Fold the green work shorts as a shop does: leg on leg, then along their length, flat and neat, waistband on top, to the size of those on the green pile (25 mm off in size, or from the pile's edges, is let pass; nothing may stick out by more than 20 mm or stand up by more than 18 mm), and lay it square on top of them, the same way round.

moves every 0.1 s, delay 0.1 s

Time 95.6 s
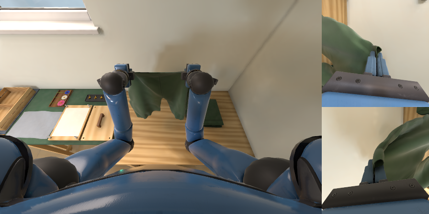C557 R533598370500550586500586450008e542641287 L459597369500550587500413550007e453641287 E500557

hold
hold
hold
hold
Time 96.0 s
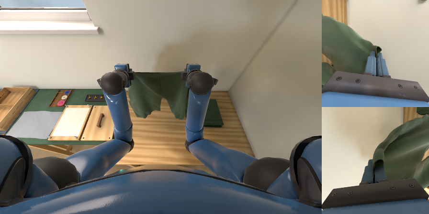C557 R533598370500550586500586450008e542641287 L459597369500550587500413550007e453641287 E500557

hold
hold
hold
hold
hold
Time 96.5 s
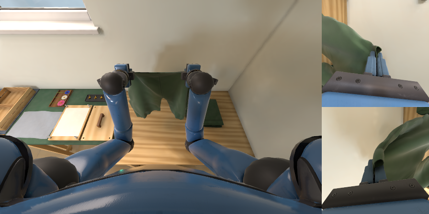C557 R533598370500550586500586450008e542641287 L459597369500550587500413550007e453641287 E500557

hold
hold
hold
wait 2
B497500500
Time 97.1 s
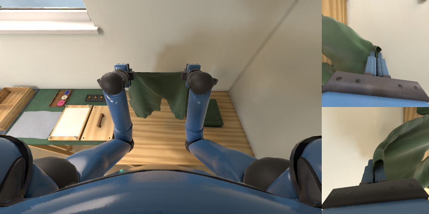C557 R533598370500550586500586450008e542641287 L459597369500550587500413550007e453641287 E500557

B490501500
B480501500
B470502500
B460503501
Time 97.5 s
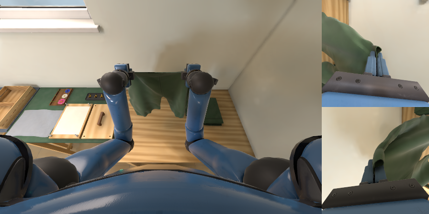C558 R533598369500551586500586449008e542641285 L459598369500550586500414550007e453641285 E500557

B451504501
B445504501
B440504501
B436504501
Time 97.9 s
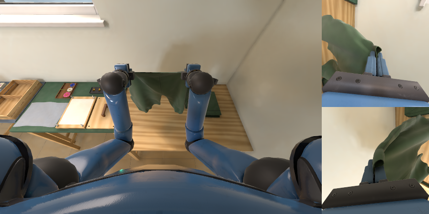C557 R533598370500550586500586450008e542641287 L459597369500550587500413550007e453641287 E500557

B434504501
B434505501
B436505500
B439504500
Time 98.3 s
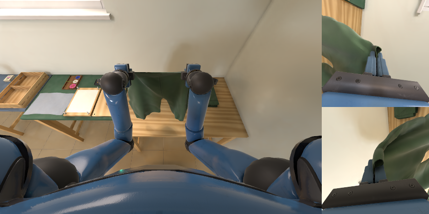C557 R533598370500550586500586450008e542641291 L459597369500550587500413550007e453641291 E500557

B444504501
B450504501
B458503500
B467502500
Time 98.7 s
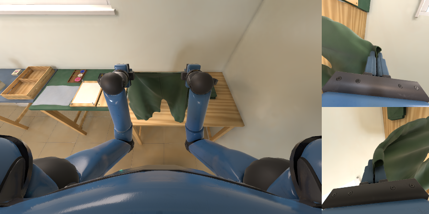C557 R533597370500550587500587450008e542641291 L459597370500550587500413550007e454642291 E500557

B477501501
B487501501
hold
hold
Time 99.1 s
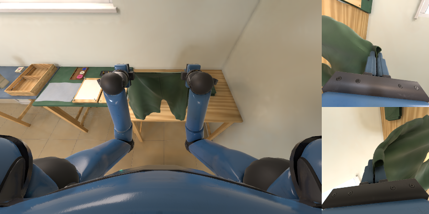C557 R533597370500550587500587450008e542641289 L459597370500550587500413550007e453642289 E500557

hold
hold
hold
hold
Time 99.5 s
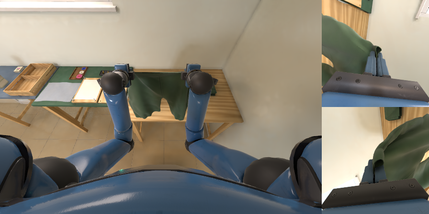C557 R533598369500551586500586449008e542641286 L459598369500550587500413550007e453641286 E500557

hold
hold
hold
hold
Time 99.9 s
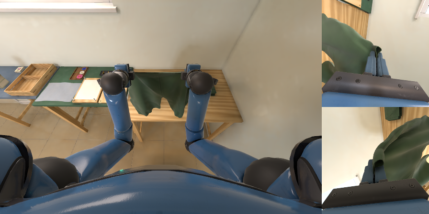C557 R533598370500550586500586450008e542641287 L459597369500550587500413550007e453641288 E500557

R500500500500500500500 L500499500
hold
L499499498
hold
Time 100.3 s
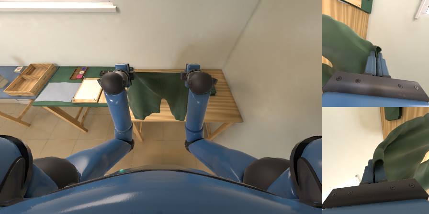C557 R533598370500551586500586449008e542641287 L459597369499550587500413550007e454641287 E500557

hold
hold
hold
hold
